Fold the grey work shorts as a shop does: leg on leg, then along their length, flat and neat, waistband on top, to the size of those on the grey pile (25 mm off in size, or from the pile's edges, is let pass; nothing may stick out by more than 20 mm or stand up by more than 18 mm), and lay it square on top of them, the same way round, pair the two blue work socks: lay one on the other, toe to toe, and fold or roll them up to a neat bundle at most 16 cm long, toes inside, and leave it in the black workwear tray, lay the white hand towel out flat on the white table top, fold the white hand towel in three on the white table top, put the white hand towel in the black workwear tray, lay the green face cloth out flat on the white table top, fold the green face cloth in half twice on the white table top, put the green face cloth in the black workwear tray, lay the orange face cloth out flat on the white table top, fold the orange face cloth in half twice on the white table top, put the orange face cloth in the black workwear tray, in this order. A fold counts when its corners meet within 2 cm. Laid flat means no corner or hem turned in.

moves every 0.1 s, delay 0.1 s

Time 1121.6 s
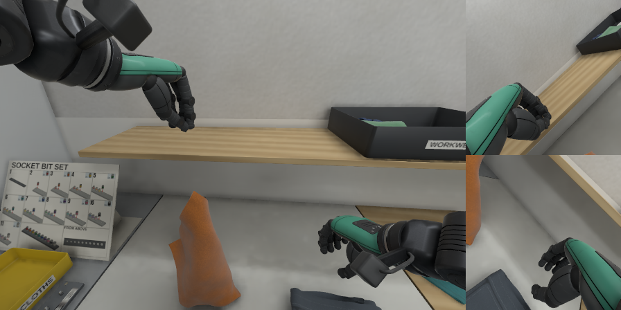C525 R547584322496598517477483596033t515523625i521570625m504571625r487571622l473572610e620561238 L476516332519588543464547419000t514454623i520447625m504448625r487453622l473451609e389535284 E507518

E495539
Lr500496500l500497500
Lt502491496i500507497
hold
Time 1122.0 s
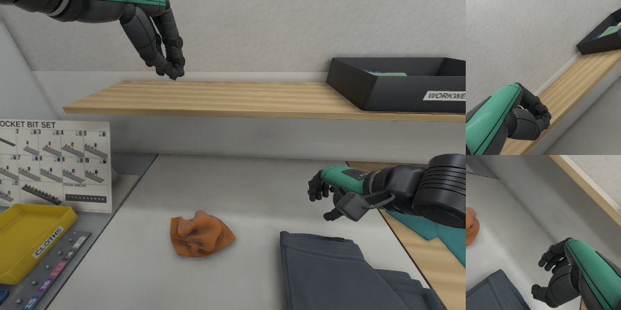C534 R545581324496598517475483595033t515523625i521570625m504571625r487571622l473572610e620558242 L474513333518588543466547418000t514454623i520447625m504448625r487451622l473449609e388532283 E506528

Lt502492496
Li500506498
hold
R498500500 L499504501500501500500t501493497i500505498m500502499l500499500
R492502501500498500500 L495517502498505501500t501498498i500502499m500500499r500498500l500498500
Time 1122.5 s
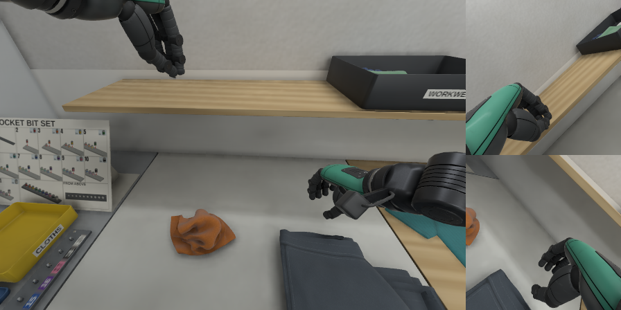C535 R545581324496598517475483595033t515523625i521570625m504571625r487571622l473572610e620558242 L474513333518588543466547418000t514454622i522447625m504448625r487449622l472448609e388532283 E506528

R485504503499497500500m500499500 L491528503497508502500t500507500i500496500m500496500r500495500l500494500
R482504504499497500500 L489533504496509503500t500512502i501492501m500493501r500492500l500494500
R483504503500497499500 L489533505496509503500t500511502i500493501l500493500
R484504503500497499500t500501500 L490533505496509502500t500509502i500493501m500494501r500494500l500494500
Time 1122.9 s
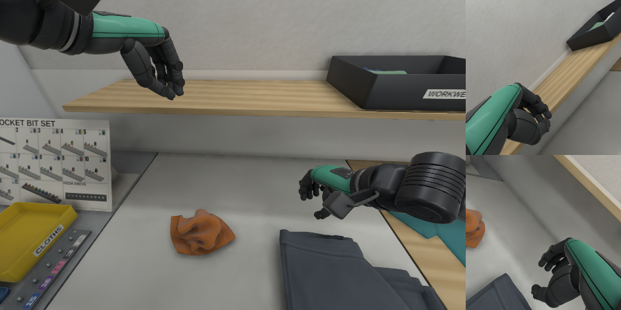C535 R540582325495599515472484595032t515523625i521570625m504570625r487571622l473572610e617562247 L471524334519591538457542420001t514460622i522444625m504445625r487444622l472443609e382537276 E506528

R484504503499497500500i500499500 L491533504496509502500t500506501i499496500m500495500r500495500l500494500
R483504503499496500500 L491533504496510503500i499497500m500496500
R483504503500496500500 L490532504496510503500t500503500i499497500m500496500r500497500l500497500
R484504503500497500500 L490532504496509502500t500503500i500497500m500497500r500497500l500497500
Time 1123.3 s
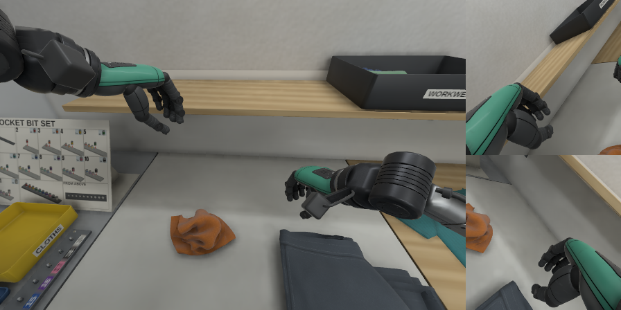C535 R533584326495599514467485593031t515524625i521570625m504570625r487571622l473572610e613566253 L467538336520593530444536425017t514469624i522437626m504438625r487438622l472436609e376540267 E506528

R484505503499497500500r500499500 L490533504496509502500m500497500r500497500l500497500
R484505503499497500500 L491533504496509502500t501503500i500497499m500497499r500496500l500496500
R483505503500497500500 L491533505497509503500m500497499
R481509503499496500500 L490534505497510504500m500498500
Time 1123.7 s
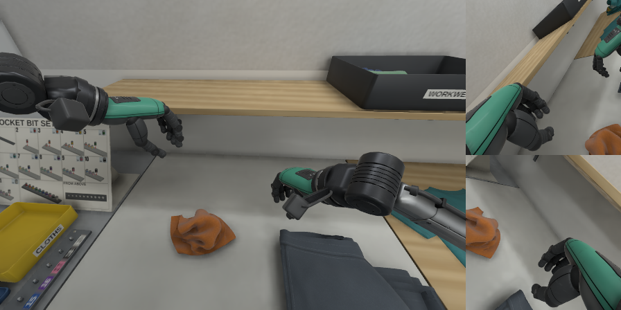C535 R526586327495599513462486592031t515524625i521569625m504570625r488570622l473572610e608570258 L462553338520596521433529432023t514472624i522434626m504434625r487434622l472432609e374541261 E506528

R479512503499496499500 L490535505497511504500t500501500r500499500l500499500
R478514503499496499500 L490536505498511504500l500499500
R478514502499496500500 L490535505498511504500m500499500r500499500
R478514502499497500500 L491535505498511504500
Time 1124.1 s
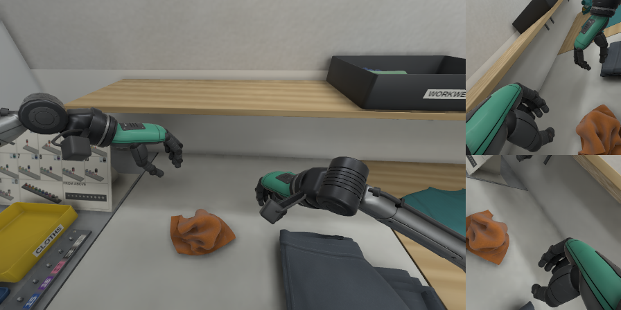C535 R517591329495599511457488589031t515524625i521569625m504570625r488570622l473572610e602573263 L458568340517597515421523442026t515474624i521432625m504432625r487432622l472430609e374544260 E506528

R478514502499497499500 L491535505498511504500t500501500i500499500l500499500
R479514503499496499500 L490535505498511504500e504506508
R479513503499496500500 L490536505497511504500r500499500e504508508
R478513503499496500500 L490535505498511504500
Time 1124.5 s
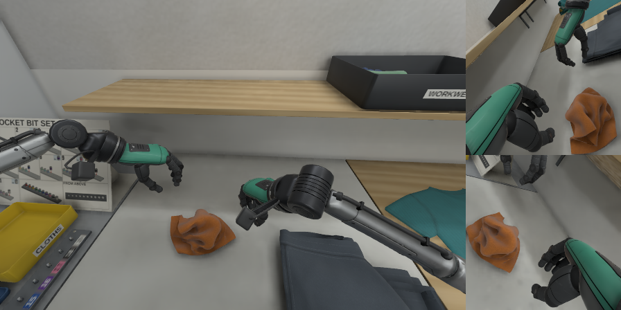C535 R507598330496600509452490587031t515524625i521569625m504570625r488570622l473572610e595577268 L454584342513599508412516456028t515475624i521432625m504432625r487431622l472429609e375547262 E506528

R478513503499496499500e485503510 L491535504498511504500t500501500i500499500m500499500l500499500
R478514503499496499500 L490535505498511504500
R481512502499497500500 L492531504498509504500
R490507501 L496517502499505502500
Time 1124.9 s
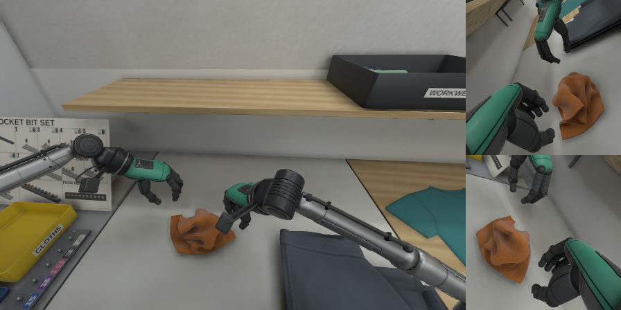C535 R497603331497600507447493584031t515524625i521569625m504570625r488570622l473572610e587579272 L449600344509600503405509471029t515475624i521431625m504431625r487430622l472428609e378552267 E506528

L499504500500502501500
L500499499
R500499499
E500504
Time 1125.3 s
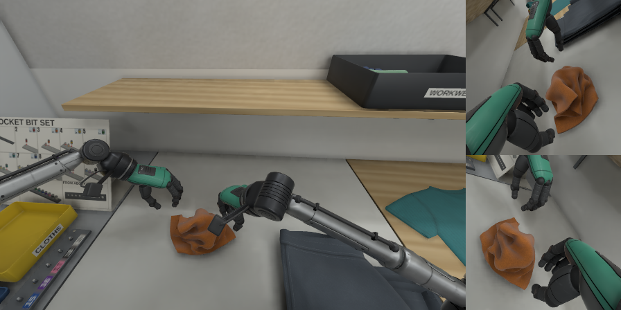C535 R495605331496600506446493584031t515524625i521569625m504570625r488570622l473572610e585580273 L448604344507600502403507476030t515476624i521431625m504431625r487430622l472428609e379554268 E506528

E500518
E500535
E500543
E500533
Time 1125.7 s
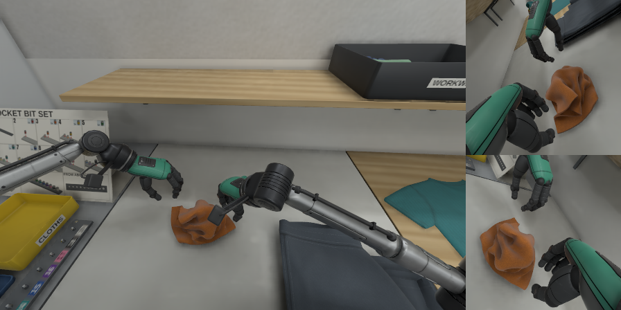C538 R495604332496600506446493584031t515524625i521569625m504570625r488570622l473572610e585579273 L448603345507600502403507476030t515476624i521431625m504431625r487430622l472428609e380553269 E506531

hold
hold
hold
hold
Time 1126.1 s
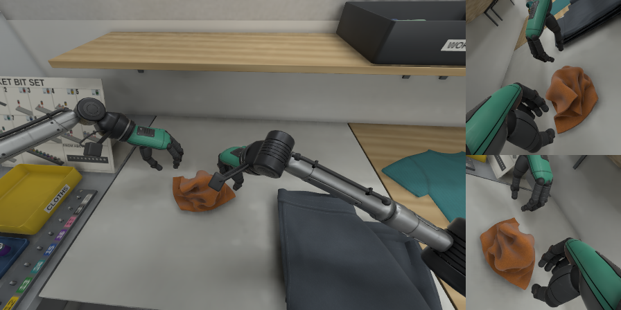C545 R495602333496600506446493584031t515524625i521569625m504570625r488570622l473572610e585577274 L448601346507600502403507476030t515476624i521431625m504431625r487430622l472428609e380551270 E506538

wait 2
R506494498501499500500 L500500501500493500500
R513489496502498501500 L501500501500486500500
R515487495 L502499500500484501500
R514488495501498502500 L502499500499485501500
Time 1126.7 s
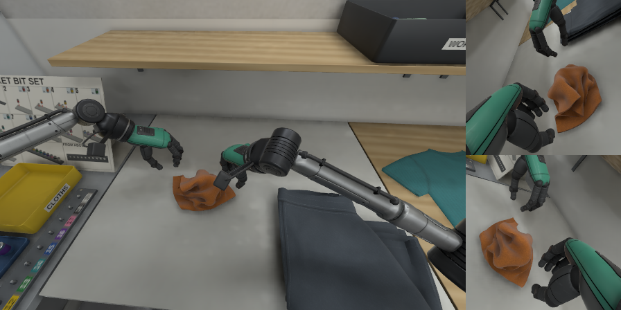C545 R498600332496600508445491583031t515524625i521569625m504570625r488570622l473572610e588576273 L448601346506600502406507466030t515476624i521431625m504431625r487430622l472428609e379550268 E506538

R514487496502498502500 L501499501499484501500
R514488496 L501500501500484500500
R514487496501499501500 L501499501500484500500
R515487496502498501500 L501500500500484501500
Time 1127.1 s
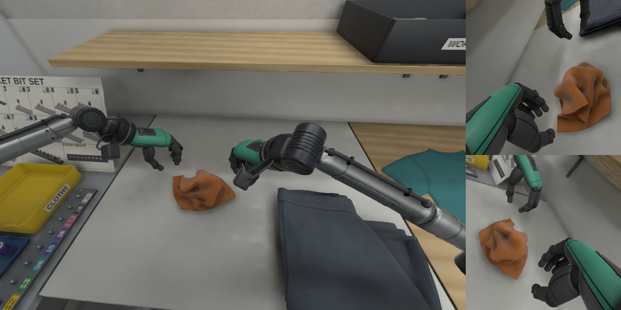C545 R504595331493599510443488581031t515524625i521569625m504570625r488570622l473572610e595574270 L449601347505600503417505445030t515476624i521431625m504431625r487430622l472428609e377548266 E506538

R515488496502498501500 L501499501500485501500
R514488496502498501500 L501499501500485501500r500499500
R514488496501498502500 L501500501500484501500
R514488496501498502500 L501501501500484501500
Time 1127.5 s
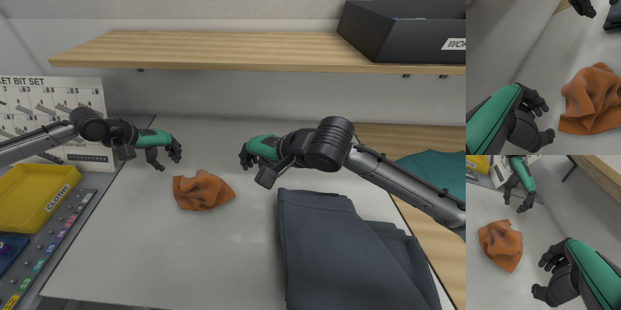C545 R510589329491599513441484579031t515524625i521569625m504570625r488570622l473572610e601571266 L449601347503600503432504427030t515476624i521431625m504431625r487430622l472428609e376548265 E506538

R513489495502498502500 L501502501499485500500
R512491496503498502500 L502503500499485500500
R512493496503498502500 L502504500499485501500
R512493496503498502500 L501504501499485501500
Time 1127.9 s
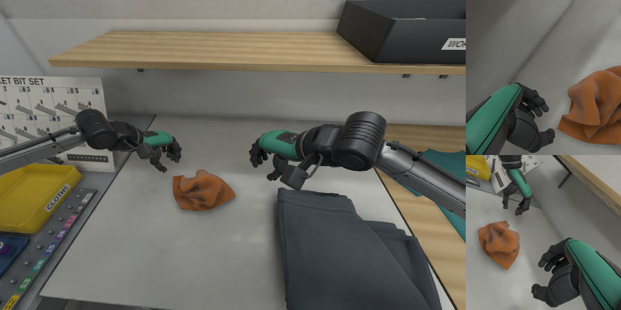C545 R515585327488598516439480577031t515524625i521569625m504570625r488570622l473572610e607568260 L449602348502600502451503413030t515476624i521431625m504431625r487429622l472428609e376549265 E506538

R512493496502498503500 L501504501500485500500
R512492496502498503500 L501504501500485500500e504503506
R511492495503498502500 L502504501499485500500
R511493495503498502500 L502504501499485501500
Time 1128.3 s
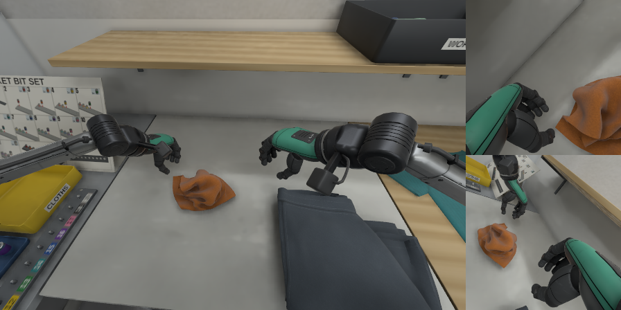C545 R521581326483597519438475574031t515524625i521569625m504570625r488570622l473572610e613564254 L450604348501600502472502404030t515476624i521431625m504431625r487429622l472428609e378551267 E506538

R512493496503497503500 L501505501499485501500
R512492496503497503500 L501505501500486501500
R511492496502498503500 L502505501500486500500
R510493496502498502500 L501505500499486500500
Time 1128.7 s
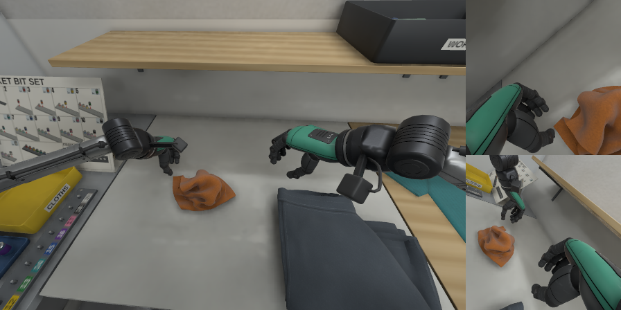C545 R526578324479595523436469570031t515524625i521569625m504570625r488570622l473572610e618559246 L450606349500600501494501400030t515476624i521431625m504431625r487429622l472428609e381554271 E506538

R507496498 L501507500499491501500
L501510500
L501512500
L501512500
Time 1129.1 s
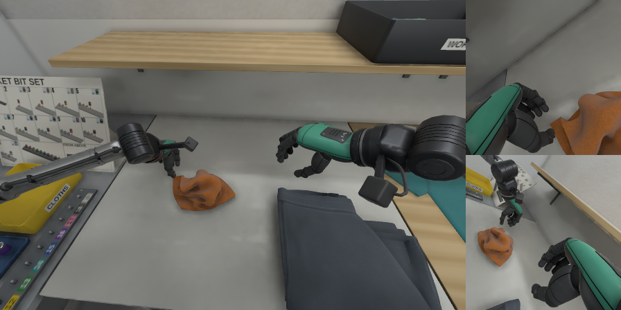C545 R528576323477594525435466568031t515524625i521569625m504570625r488570622l473572610e620556242 L451609349500600500508500400030t515476624i521431625m504431625r487429622l472428609e383558273 E506538

L501512500
L501512500
L501511500
L500511499
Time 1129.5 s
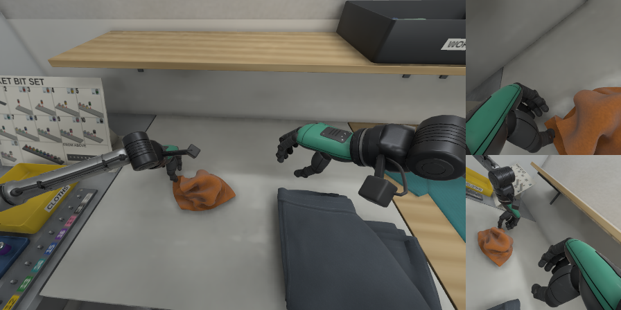C545 R528576323477594525435466568031t515524625i521569625m504570625r488570622l473572610e620556242 L451615349500600500508500400030t515476624i521431625m504431625r487429622l472428609e384560273 E506538

L500507499
hold
hold
hold
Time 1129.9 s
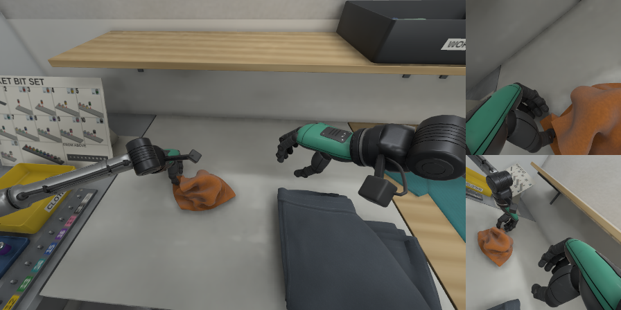C545 R528576323477594524435466568031t515524625i521569625m504570625r488570622l473572610e620556242 L451618349500600500508500400030t515476624i521431625m504431625r487429622l472428609e385561273 E506538

hold
hold
L500500501
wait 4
L500501500
L500503500
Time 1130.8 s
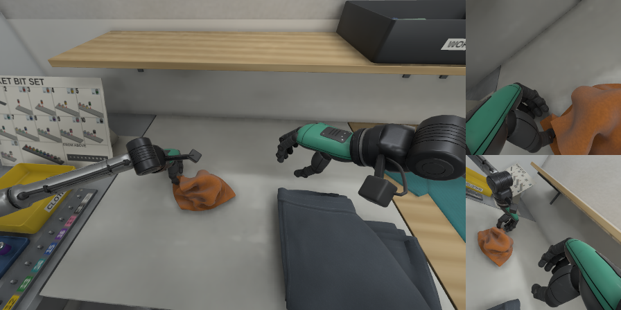C545 R528576323477594525435466568031t515524625i521569625m504570625r488570622l473572610e620556242 L451618349500600500508500400030t515476624i521431625m504431625r487429622l472428609e385561273 E506538

L500504500
L500503500
L500503499
L500503499t500501500
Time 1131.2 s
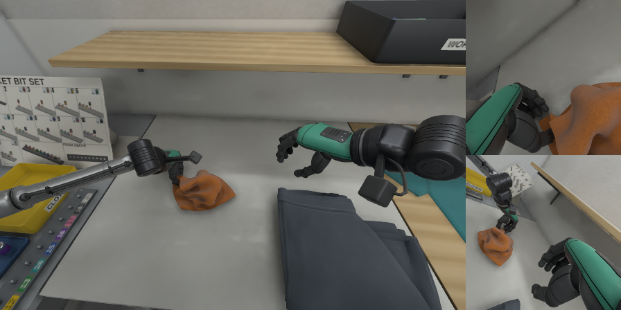C545 R528576323477594524435466568031t515524625i521569625m504570625r488570622l473572610e620556242 L452619349500600500507500400030t515476624i521431625m504431625r487429622l472428609e385561273 E506538

L500504500
Lt501501501
Lt501501501
hold
hold
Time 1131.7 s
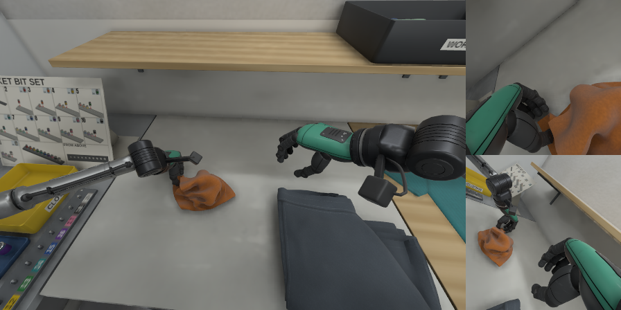C545 R528576323477594525435466568031t515524625i521569625m504570625r488570622l473572610e620556243 L452620349500600500507500400030t514476624i521431625m504431625r487429622l472428609e385562273 E506538

Lt501498500i500502500m500503500r500503500l500503500
Lt501497500i499501500m500501500r500506500l500505500
Lt502489498i499504499m500502499l500505500
Lt501499500i500499500m500501500r500502500l500501500
L499503500t501493499i500503500m500502500r500503500l500503500
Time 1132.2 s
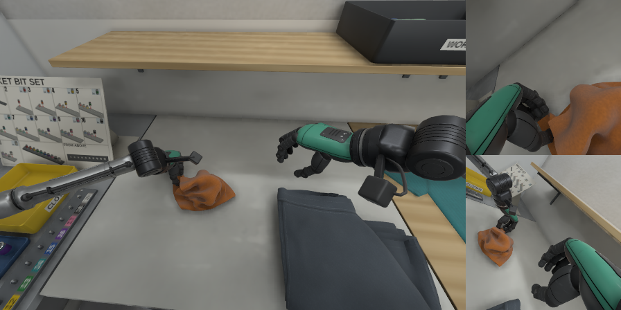C545 R528576323477594525435466568031t515524625i521569625m504570625r488570622l473572610e620556243 L452620349500600500507500400026t514474624i521432625m504432625r487434622l472432609e385562273 E506538

Lt502487496i500507499m500505499
Lt503477492i500513497m500507498
Li500511497m500507498r500503500l500503500
L500502500t501489496r500503500
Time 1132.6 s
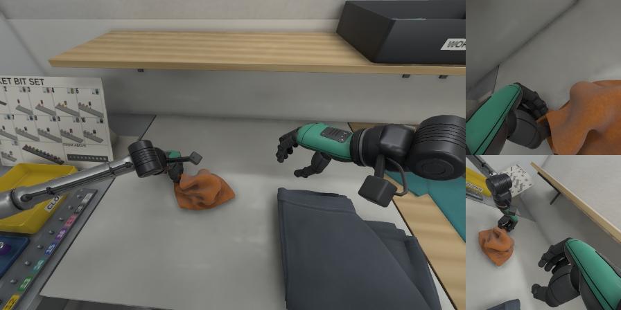C545 R528576323477594525435466568031t515524625i521569625m504570625r488570622l473572610e620556243 L452620349500600500507500400007t516460621i521439624m504437624r487437622l472435609e385562273 E506538

Lt500496499i499505499r500504500l500503500
L500502499t500499501i500503500m500501501l501503500
L500503500t499502502i500502500
Lt499504502i500501500m500500501r500502500l500502500
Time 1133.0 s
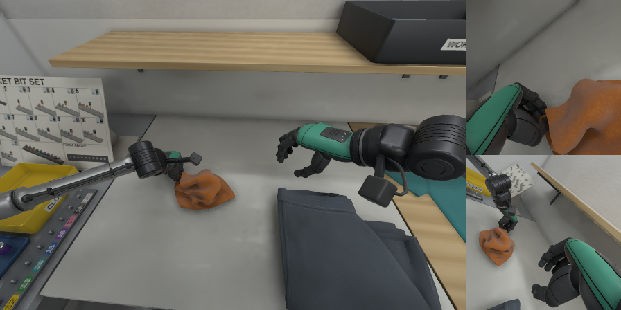C545 R528576323477594525435466568031t515524625i521569625m504570625r488570622l473572610e620556243 L452620349500600500507500400001t517457620i521440624m504440624r487441622l472439609e385562273 E506538

Lt499505502r500502500l500502500
Ll500502500
L499504499t499503501m500501500
Lt500500501i500502500r500501500
Lt501493498i500506499m500504499
Lt501486494i500510497m500505498
L499504499t501485494i499511496m500506498r500501500l500501500
Li499511496r500502500l500502500
L500503499
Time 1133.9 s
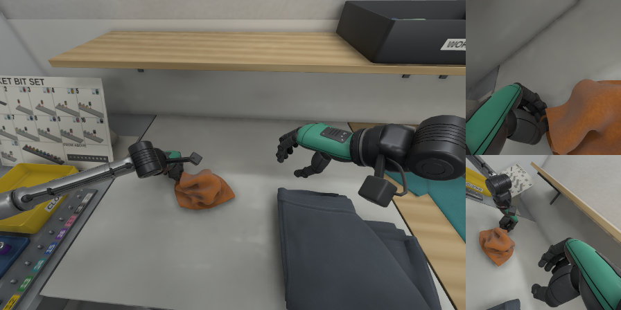C545 R528576323477594525435466568031t515524625i521569625m504570625r488570622l473572610e620556243 L452620349500600500507500400000t516456621i521441624m504443624r487444622l473442609e385562273 E506538

Lt502485493i500512496m501506498l500502500
hold
L499504499r500501500
Li499513496
hold
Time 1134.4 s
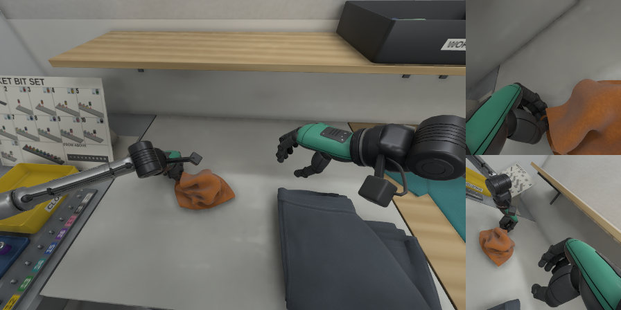C545 R528576323477594525435466568031t515524625i521569625m504570625r488570622l473572610e620556243 L452620349500600501508501400000t517456621i521442625m504444624r487447622l472445609e385562273 E506538

Lt501484493m500506498l500501500
L500504499i499513495r500501500
Lm500506498
Lt501483492m500506497r500501500l500501500
L500499500500500500500i499514495
L499495500500501500500
L498491499501502500500
L498487499501502500500r500501500
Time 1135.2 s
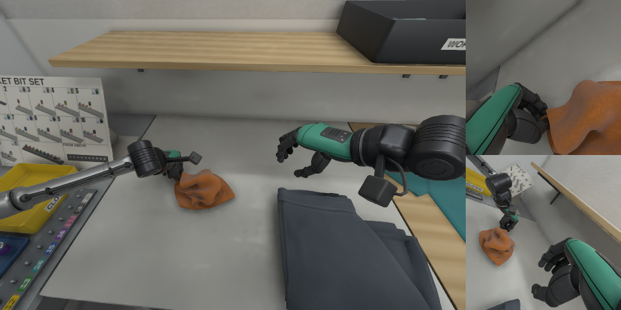C545 R528576323477594524435466568031t515524625i521569625m504570625r488570622l473572610e620556242 L451619349500600500507500400000t517456622i521442625m504446624r487448622l472446609e385561273 E506538

L498484499501502500500m501504499
L498484500502503500500
L499484500502503500500
L498484500501502500500t501482492l500501500
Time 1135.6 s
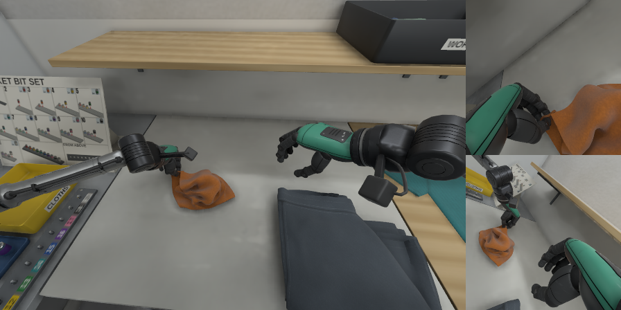C545 R528576323477594525435466568031t515524625i521569625m504570625r488570622l473572610e620556243 L451613349500600503503503400000t517456622i521442625m504447624r487449622l472446609e383559271 E506538

L498485500501502500500
L499491500
hold
Lm500504498
